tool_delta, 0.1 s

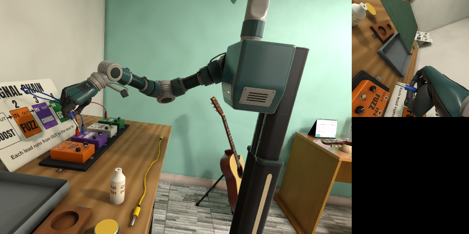R -352 214 643, -52 86 5, -19 -6 -98, 1, tips 18 35 106, 18 57 107, 6 45 63, -10 43 56, -22 42 51. Base. Camera 399, 3 26 97, 99 -12 0

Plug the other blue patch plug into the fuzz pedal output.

R472493532497470494499t502513493i502489494m500500500r500500500l500500500 B500500500
